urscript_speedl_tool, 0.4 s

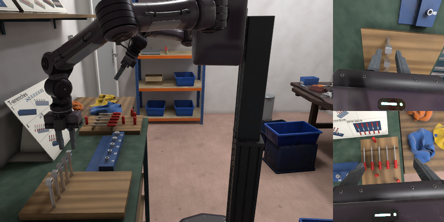R -257 293 1378, -57 82 -1, -2 0 100, 110. L -346 420 815, 1 100 0, 100 -1 1, 31. Base. Camera 568, 0 34 94, 100 1 0

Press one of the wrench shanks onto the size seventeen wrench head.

speedl(in_tool([0.000, 0.000, 0.000, 0.00, 0.00, 0.00]), a=5) # right
rq_move(0) # right
speedl(in_tool([0.000, -0.001, 0.028, 0.00, 0.00, 0.00]), a=5) # left
rq_move(184) # left
set_base([0.000, 0.000, 0.000])
